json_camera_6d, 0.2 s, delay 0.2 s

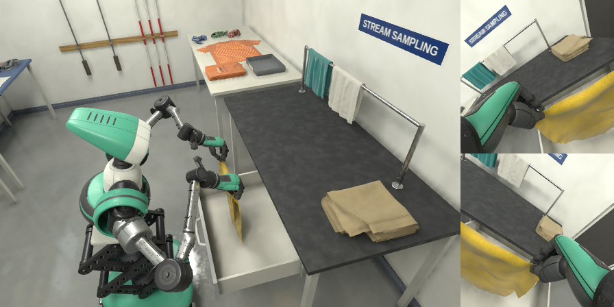R 19 157 1157, 24 65 72, 93 -37 3, 0, tips 16 37 125, 21 50 126, 4 50 124, -12 47 122, -28 49 109. L -35 25 1327, 30 77 55, -93 37 -1, 0, tips 16 -38 125, 22 -50 126, 3 -49 124, -12 -47 122, -28 -49 109. Base. Camera 1830, -7 -78 -62
{"right": {"position": [0.019, 0.157, 1.157], "rotation": [-0.286, -0.660, 0.694, 0.927, -0.373, 0.028], "gripper": 0.000, "thumb": [0.016, 0.037, 0.125], "index": [0.021, 0.050, 0.126], "middle": [0.004, 0.050, 0.124], "ring": [-0.012, 0.047, 0.122], "little": [-0.028, 0.049, 0.109]}, "left": {"position": [-0.035, 0.025, 1.327], "rotation": [0.213, 0.512, -0.832, -0.928, 0.372, -0.009], "gripper": 0.000, "thumb": [0.016, -0.038, 0.125], "index": [0.022, -0.050, 0.126], "middle": [0.003, -0.049, 0.124], "ring": [-0.012, -0.047, 0.122], "little": [-0.028, -0.049, 0.109]}, "base": [0.000, 0.000, 0.000]}

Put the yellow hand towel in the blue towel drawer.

{"right": {"position": [0.028, 0.164, 1.165], "rotation": [-0.287, -0.653, 0.701, 0.925, -0.379, 0.025], "gripper": 0.000, "thumb": [0.021, 0.078, 0.101], "index": [0.018, 0.025, 0.113], "middle": [0.005, 0.043, 0.120], "ring": [-0.012, 0.047, 0.122], "little": [-0.027, 0.049, 0.109]}, "left": {"position": [-0.026, 0.032, 1.337], "rotation": [0.214, 0.512, -0.832, -0.931, 0.365, -0.015], "gripper": 0.000, "thumb": [0.021, -0.079, 0.101], "index": [0.018, -0.025, 0.113], "middle": [0.005, -0.040, 0.119], "ring": [-0.012, -0.047, 0.122], "little": [-0.028, -0.049, 0.109]}, "base": [0.000, 0.000, 0.000]}
